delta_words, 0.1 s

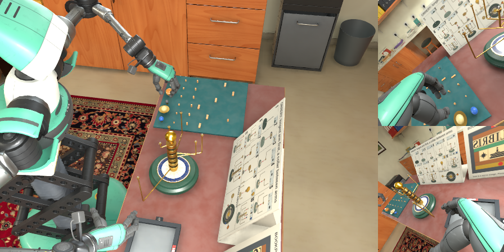R -233 946 519, -15 48 87, 96 27 1, 96, tips 15 -12 123, 21 106 124, 4 106 125, -13 107 122, -28 104 102. L -108 977 1054, 2 100 0, -98 2 20, 25, tips 15 -27 124, 24 -67 126, 6 -67 125, -10 -40 66, -22 -39 59. Base. Camera 1869, -2 74 67, 100 2 0

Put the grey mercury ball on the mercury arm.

R right 0t500500500i500500500r500500500 L left 24 down 31 away 33 cw 2 close 1t500499499i500501499m500501500r500500500l500500500 B500500500
